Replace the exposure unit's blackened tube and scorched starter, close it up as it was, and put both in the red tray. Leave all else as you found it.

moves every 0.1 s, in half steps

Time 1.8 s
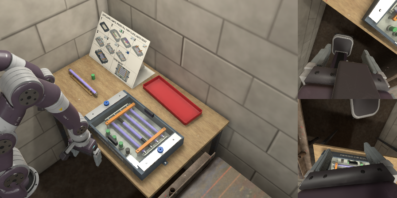C549 R439761399501600500409500541094e417639380 L394770463500600500591500458094e355662435

R498498499 L498498499
B503498498
B510494491
B520488482
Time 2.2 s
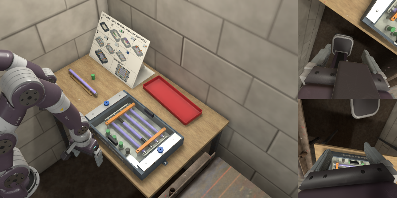C549 R441760398501600501410501543094e419639381 L397770463501600500590500457094e357662436

B531482473
B540476466
B547470459
B552466454
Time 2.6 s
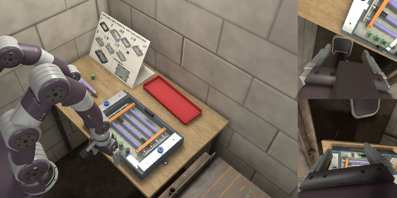C549 R462761399501600500415501552094e435639383 L425770468500600500585500447094e379662444

B555464450
R499500497 L499498497 B556464449
B557464449
B555465452
